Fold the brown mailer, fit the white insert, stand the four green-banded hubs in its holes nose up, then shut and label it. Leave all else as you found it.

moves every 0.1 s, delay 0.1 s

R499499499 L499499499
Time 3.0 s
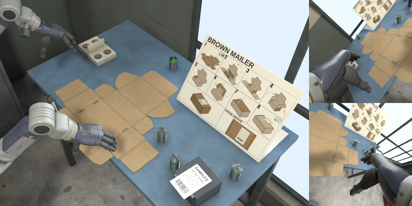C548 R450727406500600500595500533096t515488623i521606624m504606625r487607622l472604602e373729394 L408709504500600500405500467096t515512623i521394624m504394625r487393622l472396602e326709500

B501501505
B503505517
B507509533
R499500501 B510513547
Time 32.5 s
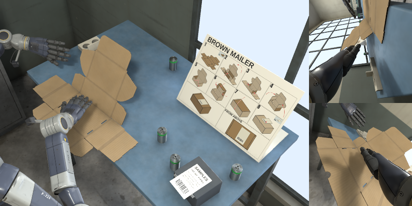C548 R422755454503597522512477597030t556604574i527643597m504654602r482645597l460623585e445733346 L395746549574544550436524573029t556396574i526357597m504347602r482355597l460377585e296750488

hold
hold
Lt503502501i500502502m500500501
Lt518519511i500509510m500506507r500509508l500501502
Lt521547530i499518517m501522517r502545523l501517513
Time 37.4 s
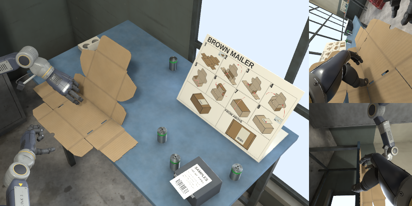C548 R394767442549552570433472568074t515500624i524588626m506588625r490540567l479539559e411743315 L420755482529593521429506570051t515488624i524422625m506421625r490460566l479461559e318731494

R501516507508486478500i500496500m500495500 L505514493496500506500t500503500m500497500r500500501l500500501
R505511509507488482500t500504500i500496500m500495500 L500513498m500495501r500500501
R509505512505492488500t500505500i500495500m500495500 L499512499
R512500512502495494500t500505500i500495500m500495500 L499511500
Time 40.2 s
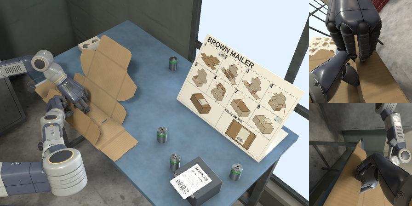C548 R413751465544561566421491561000t515538625i524551625m506550625r490540567l479539559e446690354 L423760478519597516427503568053t514487625i525419625m506420625r490460566l478461560e322730493

R487496483507496504500t501514495i498494498m499495497r500501498l500500499 Li502501500
R491499487503495511500t503528486i496486494m499487492r500500497l500500498
R492502490501495515500t503525487i496487494m499488492r500500497l501500497 Lt503501500
R493503491501495516500t502515494i497492497m500493496r500500497 Lt503498500i500502501m500502500
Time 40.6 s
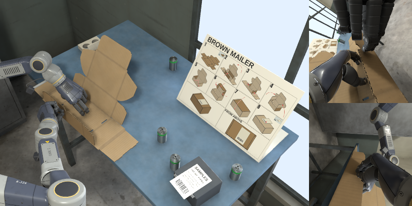C548 R408749459534560573419479555000t515545623i524549625m505548624r490540564l479539558e445699342 L423760478521596517427504569053t513488625i525419625m506420625r490460566l478461560e321731493

R494504491501494515500t501504498i499497498m501498499r500500497l501501497 Lt502490499i499506500m500505499r500500497l501500498
R495505492501494513500t500498500i501499500m501501501r500500497 Lt503482497i498509499m500508498
R496505494501496510500r500500497l500500498 Lt503486498i499507499m500505499r500500497l501499497
R497504497500497507500r500501498l500501498 Lt503489499i499506500m500499500r500500497l501500497
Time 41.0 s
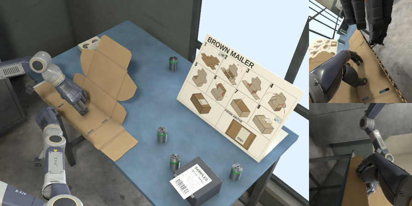C548 R404751456516563576421461548000t515543623i524551626m506549625r491540561l479540555e443705336 L422761478522596516428504569047t512485624i524419625m506426624r490460564l479461558e321731493

Rm499500500l499501499 Lt504497500i500504500r500500497l501500497
Rr499502500l500501500 Lt504500501i500503501m500496501r500500497l500500498
Rr499501501l500500501 Lt504501501i500502501m500497501r500499498l500499498
Lt503502501
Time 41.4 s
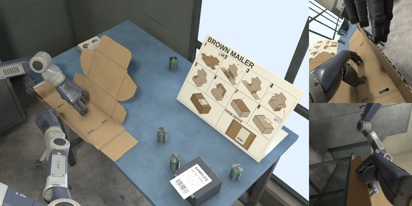C548 R404752455511564576422458547000t515542623i524550626m505549625r490541559l479541554e443705336 L423761478522596515428506569044t512481623i523420625m506423625r490460560l479460555e321732493

Lt503503501m500498500r500499501l500500501
Ri500498499 Li500501500
R501501502m501500500 Lt504504501r499500502l500500502
Lr500500502l500500502
Li501500500r500500502
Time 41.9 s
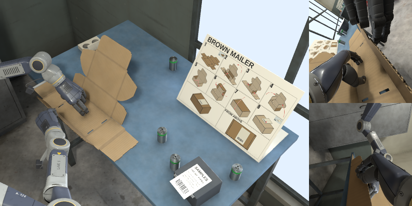C548 R404752455511564576422458547000t515542623i524550625m506549625r490541560l478541554e443705336 L423761477522596516428505570046t511482623i523420625m506421625r490459562l478460556e321732493

R500501501 Lr500500502l500501502
Rl500500501
hold
R505501491500499502500 Lr500500501
R512502479499497504500
R525504466498495506500 Lm500499500
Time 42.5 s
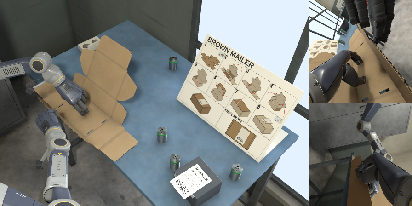C548 R405752452509564576423457546000t515542623i524550625m506549625r490541560l478541555e442703331 L423761477522596516428505569046t512481623i524420625m506421625r490459564l478461558e321731493

R537506457498493509500i499498500e489486467
R544508455498492511500e490488473
R548510456497491511500
R550511464496490512500 Lt503504501
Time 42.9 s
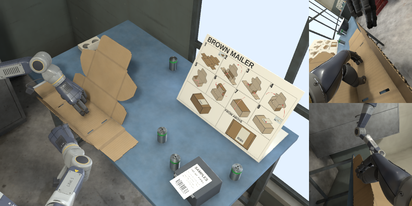C548 R421755434492566575424447539000t515542623i524550626m506549625r490541560l478541555e438698320 L423761477522596516428505569046t512481623i523420625m506420625r490459564l478461558e321731493

R549512473496490513500
R532511490497492511500
R512508506498494507500
R498506513
